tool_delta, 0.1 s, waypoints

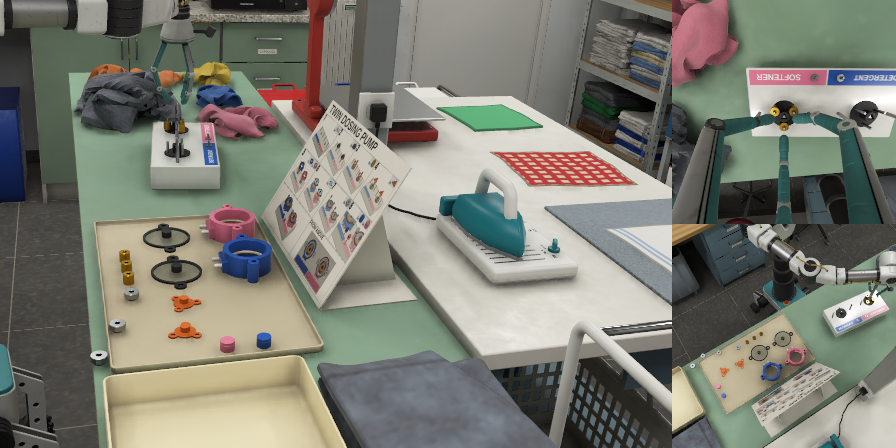R -362 600 2106, 0 100 0, -33 1 -94, 32, tips 0 -22 199, 19 11 199, -19 11 200. Base. Camera 752, 3 40 92, 100 -7 0

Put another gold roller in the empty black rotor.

R529580487499500501501t500501500i500500500m500500500 B500500500
